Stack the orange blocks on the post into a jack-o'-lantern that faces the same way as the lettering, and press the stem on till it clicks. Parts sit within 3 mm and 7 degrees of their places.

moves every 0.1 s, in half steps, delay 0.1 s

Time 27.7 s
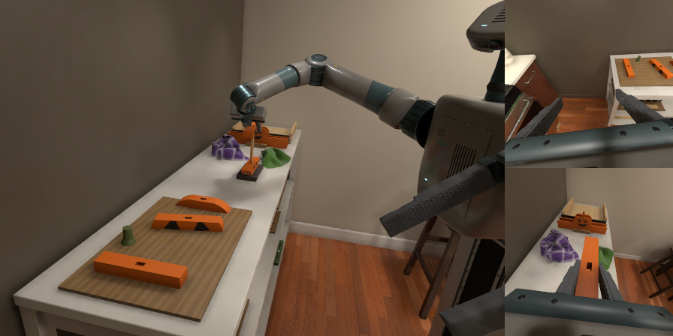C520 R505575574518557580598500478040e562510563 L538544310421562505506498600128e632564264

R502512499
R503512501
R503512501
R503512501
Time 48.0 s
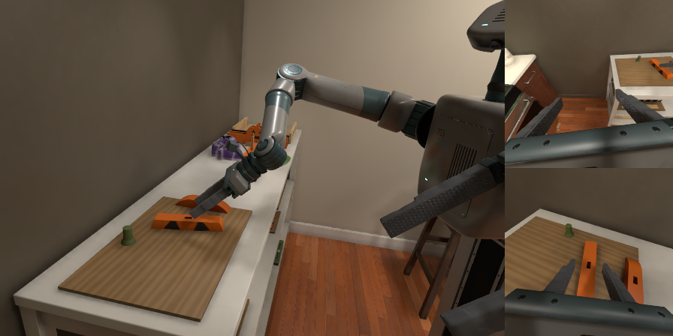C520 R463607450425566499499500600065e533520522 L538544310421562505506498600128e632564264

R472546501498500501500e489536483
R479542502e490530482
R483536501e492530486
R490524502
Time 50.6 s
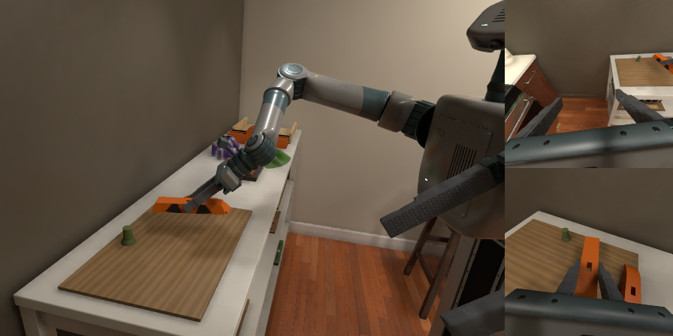C520 R458604453425566496495500600039e535518526 L538544310421562506506498600128e632564264

R544450609498462501500e601512666
R545452611498462501500e610510651
R546454609500462500500e618514641
R545454607500462500500e621506622
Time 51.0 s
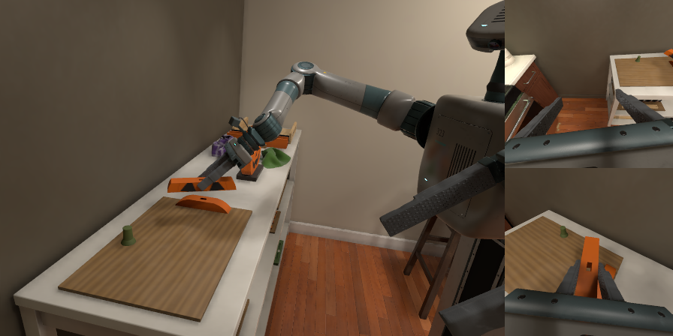C520 R465595471428566480474500597039e551518554 L538544311421562506506498600128e632564264

R545456607500464500500e618508604
R543458601500466500500e609500584
R540462594500470500500e597494565
R535464587500472500500e585498551
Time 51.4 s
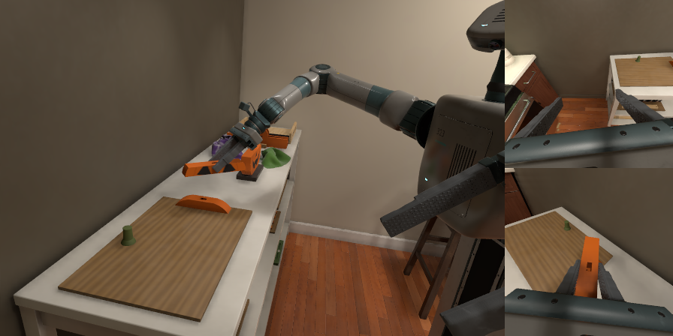C520 R472587490434566465454500589039e572519574 L538544310421562506506498600128e632564264

R533464584501472502500e579524549
R534464581501472502500e574548547
R539462588500470500500e573556543
R544460599500466500500
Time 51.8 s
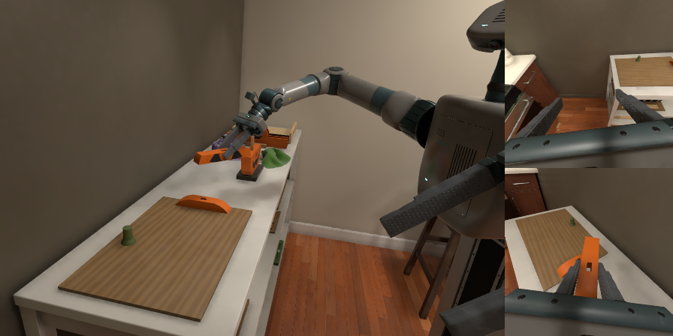C520 R478581505440566455440500580039e587522583 L538544310421562506506498600128e632564264

R547456606500462500500
R550456609500462500500
R553458610500460500500
R554464612500460500500
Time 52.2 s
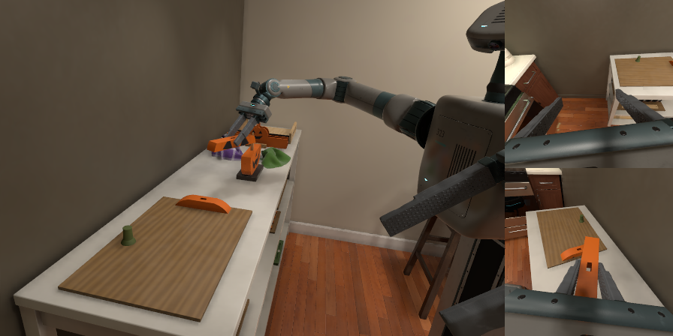C520 R485575523451566443425500566039e598530589 L538544311421562505506499600128e632564264

R553472614500460500500
R552482617500462500500
R552490619500462500500e487494495
R554496616502462499500e476492490
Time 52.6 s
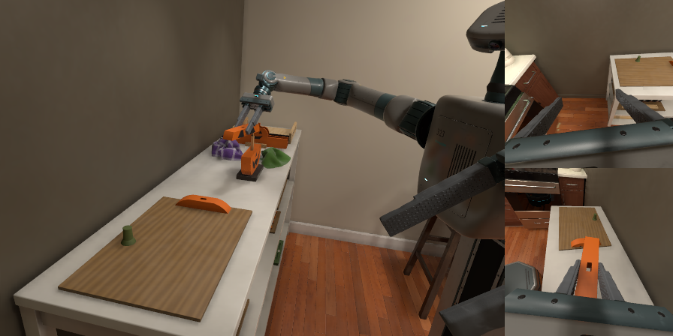C520 R493569543465566433411500546039e602532591 L538544311421562505506499600128e632564264

R550500607502466499500e462490488
R544506594502470499500e459492485
R533514573502478499500
R524522551
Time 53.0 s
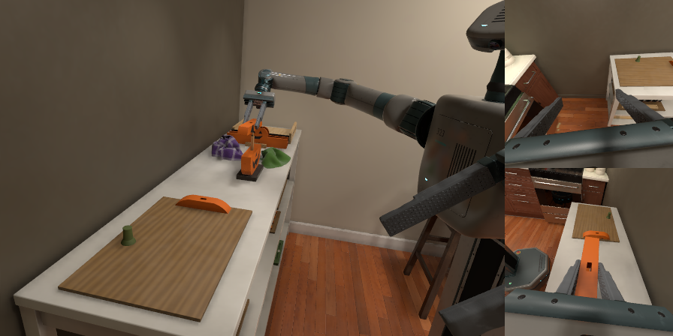C520 R501569562479565427404500527039e598531589 L538544311421562505506499600128e632564264

R515522531
hold
hold
hold
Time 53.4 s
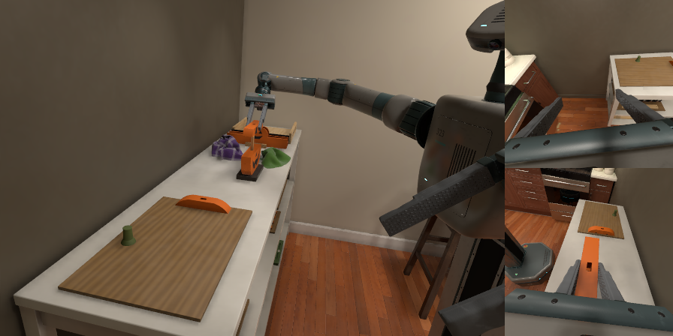C520 R504573570483565426402500522039e595531588 L538544311421562505506499600128e632564264

hold
hold
hold
R503498497
hold
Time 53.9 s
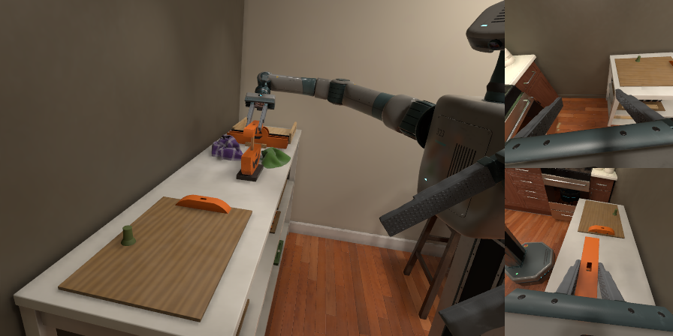C520 R504573570483566427402500522039e595531588 L538544311421562505506499600128e632564264

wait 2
R501498497
R503502497502498499500
R502506495
R503510497
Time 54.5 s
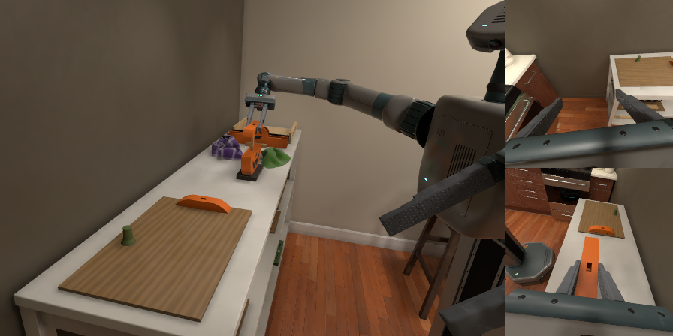C520 R504573569484566427402500522039e595532588 L538544311421562505506499600128e632564264

R503512497
R502512499
R502512499
R502512499
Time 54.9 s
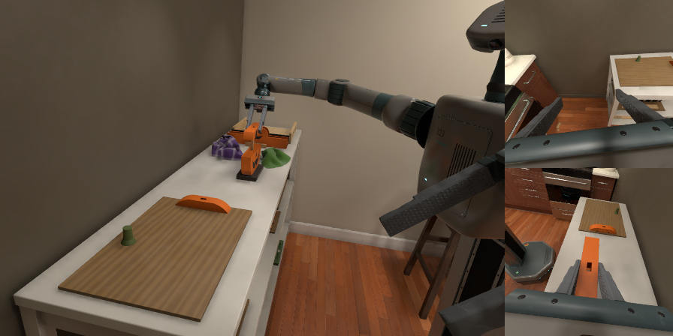C520 R504575569484566427402500521039e595532588 L538544311421562505506499600128e632564264

R502510499
R504510498
R504510498
hold
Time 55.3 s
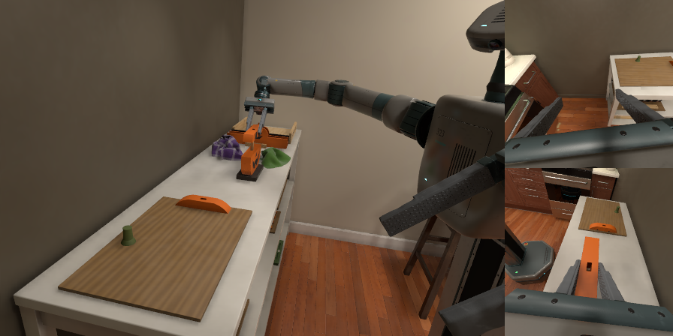C520 R504578569484566427402500521039e595533588 L538544311421562505506499600128e632564264

hold
hold
R503502501
R503522501
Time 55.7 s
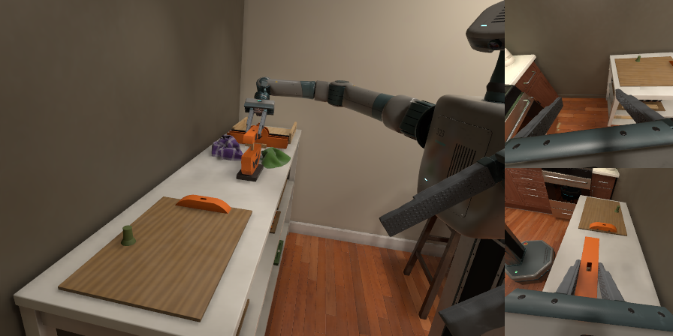C520 R504579569484566427402500521039e595533589 L538544311421562505506499600128e632564264

R503546501
R504560500
R504560500
R504548500
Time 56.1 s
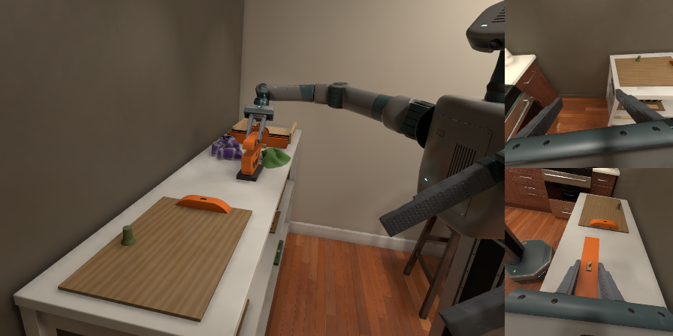C520 R504587569484566427402500521039e595535588 L538544311421562505506499600128e632564264

R504534500
hold
R504506498500500500522
hold
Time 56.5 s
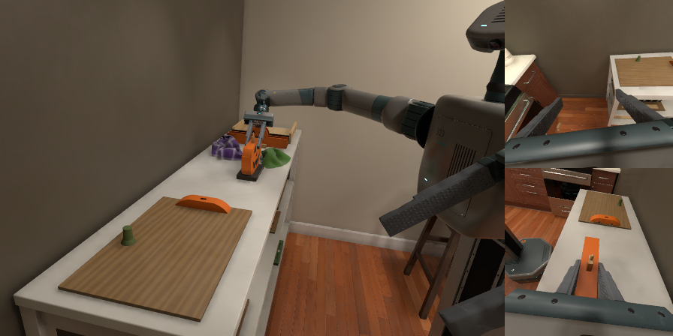C520 R504593569484566427402500521044e594537589 L538544311421562505506499600128e632564264

hold
hold
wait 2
R502472499
R502446499
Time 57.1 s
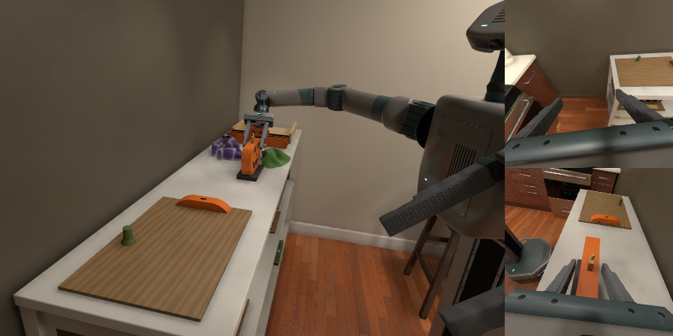C520 R504593569484566427402500521061e594538589 L538544311421562505506499600128e632564264

R502410499e499466498
R502392495e501464497
R496384480502504499500e504462498
R489394463502512499500
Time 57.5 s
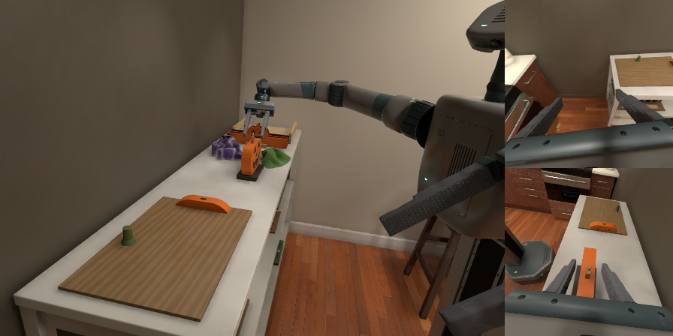C520 R504578568484566427402500522061e595533589 L538544311421562505506499600128e632564264

R479424439502524499500
R472452423502536499500
R467478407502542499500
R464488400502546499500
